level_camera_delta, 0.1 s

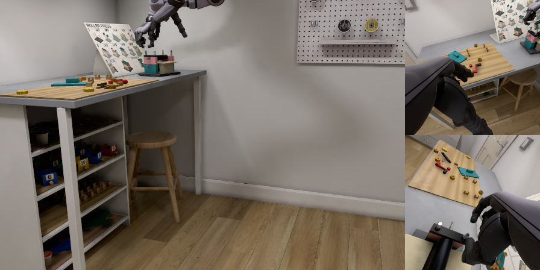R -294 58 2071, 1 100 -6, -69 -3 -72, 17, tips 16 24 109, 23 68 110, 5 44 74, -11 40 66, -27 38 60. L -123 -5 1532, 16 91 39, 95 -3 -31, 96, tips 15 12 123, 26 -105 124, 5 -106 125, -16 -106 122, -40 -102 103. Base. Camera 998, 0 24 97, 100 1 0

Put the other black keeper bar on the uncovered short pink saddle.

R500500500500500500499t500500500i500501500m500500499r500500500l500500500 B501501503
